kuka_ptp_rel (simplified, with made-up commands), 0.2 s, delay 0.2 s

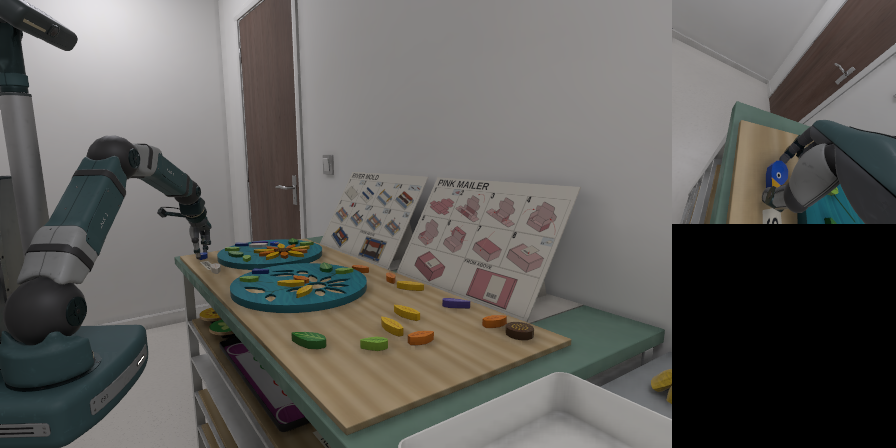R joints -85 38 75 31 1, 106 689 34, -1 -2 -100, 11 99 -2, 24, tips 15 19 125, 15 73 126, 6 43 67. Torso joints 482. Base. Camera 551 -696 362, -1 98 -17, 100 0 -3

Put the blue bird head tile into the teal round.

PTP_REL {A1 0.03, A2 -0.81, A3 -0.21, A4 0.33, A5 -0.55}
GRIP(30.8)
SET_middle({middle_x 0.0, middle_y -0.1, middle_z 3.1})
